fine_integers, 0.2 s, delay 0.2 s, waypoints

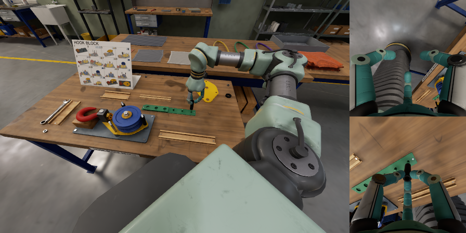R 410 -417 923, 1 0 -100, -96 27 -1, 14, tips 0 -15 146, 12 7 146, -14 8 147. L 414 408 1055, 0 0 -100, 100 9 0, 57, tips 0 36 138, 32 -18 138, -32 -18 138. Base. Head -37 50. Camera 86 -47 1361, 51 -39 -77, -60 -80 0
40961,-41673,92304,-18945,24977,-37,1393,0,-1541,14649,1202,681,14646,-1369,763,14655,41447,40850,105548,21144,23209,-59,5689,0,3633,13792,3180,-1796,13810,-3180,-1789,13774,0,0,0,-6462,8709

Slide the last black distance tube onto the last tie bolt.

42786,-35269,99939,-18964,24978,-25,0,0,-231,13942,-298,-221,13645,236,-132,13654,41444,40923,105522,21141,23206,-63,5662,0,3631,13799,3178,-1805,13818,-3241,-1779,13793,17,19,0,-6345,8710
